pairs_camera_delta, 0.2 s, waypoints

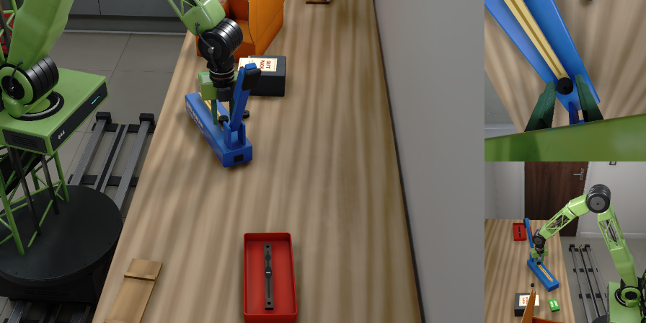R -49 -105 1753, 2 78 62, 99 -11 11, 34. Base. Camera 1088, -2 -78 -62

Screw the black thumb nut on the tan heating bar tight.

position x=+0 y=+0 z=+0 rotation rx=+0.2 ry=+0.1 rz=-0.2 | base forward=+0 left=+0 turn_left=+0.0
